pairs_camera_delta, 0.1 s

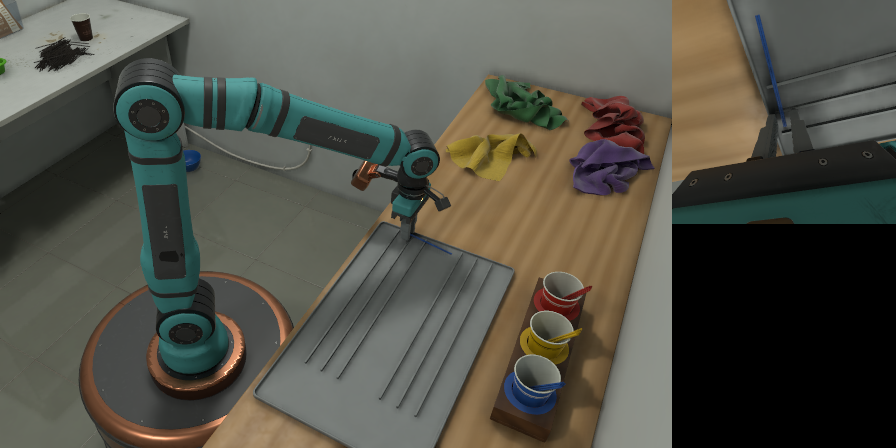R 173 17 1401, 0 75 67, -51 57 -64, 19. Camera 977, 0 -74 -67

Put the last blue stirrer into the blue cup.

position x=+0 y=+0 z=+0 grip=-12
